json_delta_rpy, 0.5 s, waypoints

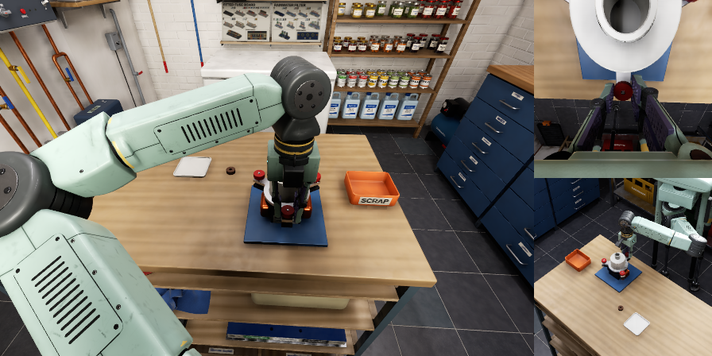R 557 -127 107, 0 1 -100, -23 -97 -1, 26. Base. Camera 239 -17 474, 75 -16 -65, -21 -98 0

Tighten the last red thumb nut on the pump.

{"arm": {"position": {"x": 1.7, "y": -1.4, "z": 0.0}, "rotation": {"roll": -0.4, "pitch": -0.2, "yaw": -69.5}, "grip": 0.14}, "base": {"forward": 0.1, "left": 0.0, "turn_left": 0.0}}
